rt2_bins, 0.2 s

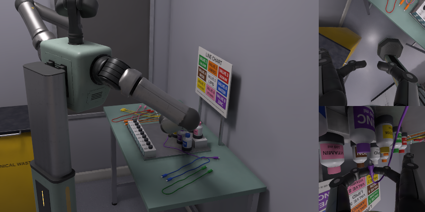R 628 -152 143, 88 27 -38, -29 96 0, 6, tips 0 -14 129, 23 83 144, 0 10 131, -23 83 144. L 356 429 316, 0 0 -100, 0 -100 0, 23, tips 0 21 129, 23 -100 131, 0 -19 131, -23 -100 131. Base. Camera -818 -1281 993, 69 62 -39, 68 -73 3

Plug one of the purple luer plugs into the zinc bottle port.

0 129 124 125 133 123 126 255 128 128 128 128 128 128 128 128 128 128 128 128 128 128 128 128 128 128 209 128 128 128 128 128 128 128 128 128 128 128 128 128 128 128
